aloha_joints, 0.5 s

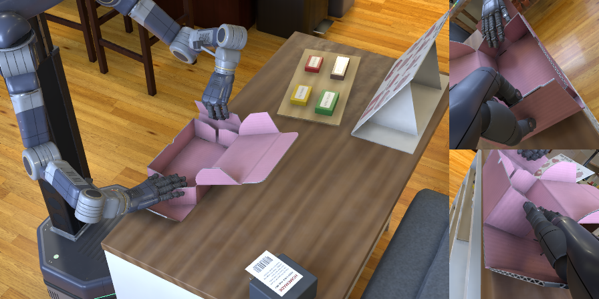R joints 43 25 -20 74 68 -95 -82, 486 -228 -1, 13 37 -92, 38 84 39, 29, tips 55 104 75, 25 143 98, 4 153 102, -17 145 97, -41 122 86. L joints 16 51 -35 77 59 -104 -56, 507 83 106, 0 13 -99, 2 99 13, 0, tips 15 -34 124, 21 -46 124, 5 -49 123, -13 -48 122, -27 -51 110. Torso joints 605. Base. Camera 1286 -1171 1320, -38 63 -68, 87 48 -4
[0.278, 0.899, -0.613, 1.348, 1.031, -1.823, -0.981, 0.00, 0.015, -0.034, 0.124, 0.021, -0.046, 0.124, 0.005, -0.049, 0.123, -0.013, -0.048, 0.122, -0.027, -0.051, 0.110, 0.743, 0.438, -0.340, 1.293, 1.194, -1.656, -1.424, 0.30, 0.055, 0.104, 0.075, 0.025, 0.143, 0.098, 0.004, 0.153, 0.102, -0.017, 0.145, 0.097, -0.041, 0.122, 0.086, 0.605, 0.000, 0.000, 0.000]

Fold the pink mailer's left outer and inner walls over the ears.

[0.279, 0.893, -0.610, 1.347, 1.032, -1.813, -0.982, 0.00, 0.019, -0.061, 0.113, 0.019, -0.032, 0.117, 0.005, -0.048, 0.123, -0.012, -0.044, 0.120, -0.027, -0.048, 0.109, 0.741, 0.436, -0.352, 1.299, 1.180, -1.671, -1.431, 0.31, 0.055, 0.104, 0.074, 0.031, 0.144, 0.093, 0.004, 0.152, 0.102, -0.019, 0.143, 0.099, -0.036, 0.121, 0.088, 0.605, 0.000, 0.000, 0.000]
